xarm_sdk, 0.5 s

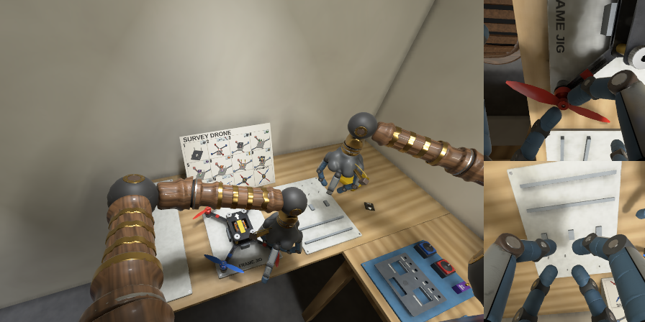R 552 -399 190, 0 0 -100, 80 61 0, 38, tips 0 -29 179, 29 0 179, 0 29 179, -29 1 179. L 446 -131 50, 2 -1 -100, 69 72 1, 20, tips 0 20 162, 127 0 171, 0 -20 162, -128 0 171. Base. Camera 116 170 852, 68 -28 -68, -33 -94 6
right.set_servo_cartesian([551.9, -399.3, 189.6, 179.9, 0.2, 127.3])
right.set_gripper_position(167)
right.move_thumb(0.0, -28.9, 179.0)
right.move_index(28.8, -0.2, 179.0)
right.move_middle(-0.2, 29.0, 179.0)
right.move_ring(-28.6, 0.5, 178.9)
left.set_servo_cartesian([446.4, -130.5, 50.0, 179.6, 1.1, 136.0])
left.set_gripper_position(86)
left.move_thumb(0.0, 19.6, 162.1)
left.move_index(126.7, 0.1, 171.1)
left.move_middle(-0.4, -19.7, 161.9)
left.move_ring(-127.7, 0.1, 170.9)
base.move(0.0, 0.0, 0.0)

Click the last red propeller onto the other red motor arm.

right.set_servo_cartesian([551.8, -399.5, 189.6, 179.9, 0.1, 127.3])
right.set_gripper_position(168)
right.move_thumb(0.0, -29.5, 179.1)
right.move_index(29.4, -0.4, 179.1)
right.move_middle(-0.7, 29.8, 178.6)
right.move_ring(-28.7, 0.4, 178.9)
left.set_servo_cartesian([445.7, -129.8, 57.4, 179.8, 0.1, 136.0])
left.set_gripper_position(91)
left.move_thumb(0.0, 20.6, 163.1)
left.move_index(144.8, 0.1, 159.0)
left.move_middle(-0.4, -20.3, 162.9)
left.move_ring(-144.9, 0.1, 159.1)
base.move(0.0, 0.1, 0.0)
